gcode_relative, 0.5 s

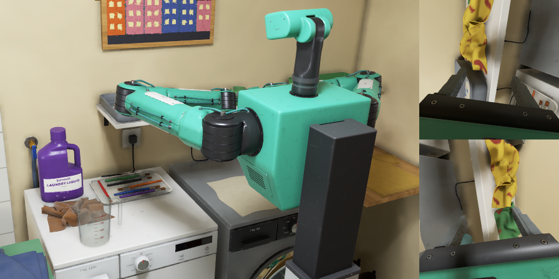R 660 -186 343, 88 14 -46, 46 6 89, 85. L 660 -32 345, 88 -13 -45, -45 7 -89, 84. Base. Camera -997 898 991, 80 -46 -38, -48 -88 5

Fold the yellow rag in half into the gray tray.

T1 G91 G1 X27.4 Y8.9 Z-29.2 A0.3 B-1.4 C-0.1 S85.3
T2 G91 G1 X26.3 Y-4.5 Z-27.4 A0.1 B-1.6 C-0.6 S84.3
